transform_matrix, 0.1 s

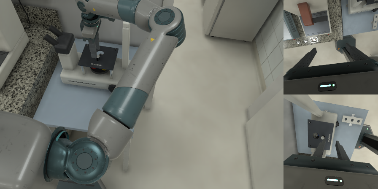R 616 -97 274, 2 0 -100, -100 -2 -2, 43. L 377 362 511, 0 0 -100, 0 -100 0, 128. Base. Camera -90 -351 1032, 56 1 -83, 14 -99 8
right matrix: 0.022 -1.000 0.020 0.616 -1.000 -0.022 -0.001 -0.097 0.002 -0.020 -1.000 0.274; gripper: 0.043
left matrix: 1.000 0.001 -0.001 0.377 0.001 -1.000 -0.002 0.362 -0.001 0.002 -1.000 0.511; gripper: 0.128
base: 0.000 0.000 0.000

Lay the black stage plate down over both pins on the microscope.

right matrix: 0.021 -1.000 0.013 0.611 -1.000 -0.021 -0.002 -0.098 0.003 -0.013 -1.000 0.278
left matrix: 1.000 0.001 -0.001 0.378 0.001 -1.000 -0.002 0.362 -0.001 0.002 -1.000 0.511
